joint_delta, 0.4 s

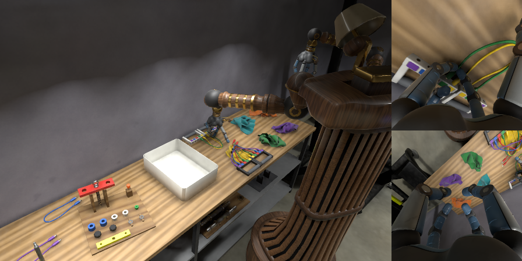R joints 47 106 -70 113 113 -101 36, 569 -154 525, 0 0 -100, 81 58 0, 44, tips 0 -32 178, 31 0 179, 0 31 178, -32 0 179. L joints 52 84 -118 83 85 -63 62, 702 416 19, -2 4 -100, -88 -47 0, 163, tips 0 148 155, 9 0 178, 0 -34 132, -12 0 179. Torso joints 398. Base. Camera -901 1089 1170, 80 -26 -54, -28 -96 5

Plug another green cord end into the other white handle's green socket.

R499500500499500500499501t500500500i500500500m500500500r500500500 L489503495484508504494501t500500500i483501490m500501500r517499490 B500500500
